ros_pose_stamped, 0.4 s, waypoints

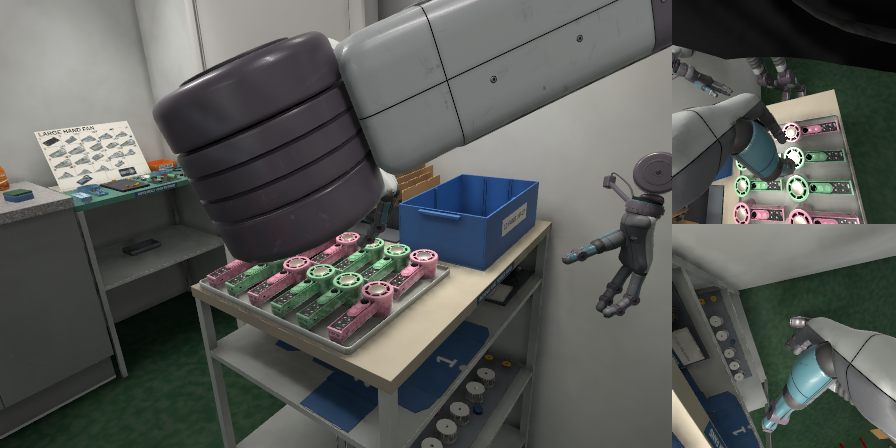R 302 -120 788, 39 72 -58, -41 -42 -81, 119, tips 21 -14 152, 30 130 154, 6 130 155. L 502 347 978, 34 20 -92, 73 55 39, 17, tips 22 -32 153, 23 -84 155, 9 -54 93. Base. Camera -59 763 1237, 78 -53 -33, -58 -81 -7
right_pose: {position: {x: 0.3017, y: -0.1201, z: 0.7882}, orientation: {x: -0.840, y: 0.286, z: -0.075, w: 0.454}}
right_gripper: {position: 0.1190}
right_thumb: {thumb_x: 0.0213, thumb_y: -0.0136, thumb_z: 0.1519}
right_index: {index_x: 0.0299, index_y: 0.1296, index_z: 0.1536}
right_middle: {middle_x: 0.0057, middle_y: 0.1303, middle_z: 0.1545}
left_pose: {position: {x: 0.5023, y: 0.3474, z: 0.9783}, orientation: {x: 0.440, y: 0.875, z: 0.171, w: 0.108}}
left_gripper: {position: 0.0175}
left_thumb: {thumb_x: 0.0215, thumb_y: -0.0315, thumb_z: 0.1534}
left_index: {index_x: 0.0229, index_y: -0.0843, index_z: 0.1550}
left_middle: {middle_x: 0.0087, middle_y: -0.0545, middle_z: 0.0927}
base: {forward: 0.0000, left: 0.0000, turn_left: 0.000}

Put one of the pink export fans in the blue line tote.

right_pose: {position: {x: 0.3021, y: -0.1201, z: 0.7889}, orientation: {x: -0.840, y: 0.286, z: -0.075, w: 0.455}}
right_thumb: {thumb_x: 0.0212, thumb_y: -0.0135, thumb_z: 0.1519}
right_index: {index_x: 0.0300, index_y: 0.1295, index_z: 0.1536}
right_middle: {middle_x: 0.0057, middle_y: 0.1302, middle_z: 0.1545}
left_pose: {position: {x: 0.4499, y: 0.3744, z: 0.9093}, orientation: {x: 0.577, y: 0.808, z: 0.094, w: 0.075}}
left_gripper: {position: 0.0177}
left_thumb: {thumb_x: 0.0219, thumb_y: -0.0313, thumb_z: 0.1528}
left_index: {index_x: 0.0229, index_y: -0.0845, index_z: 0.1547}
left_middle: {middle_x: 0.0087, middle_y: -0.0545, middle_z: 0.0923}
base: {forward: 0.0000, left: 0.0001, turn_left: 0.000}
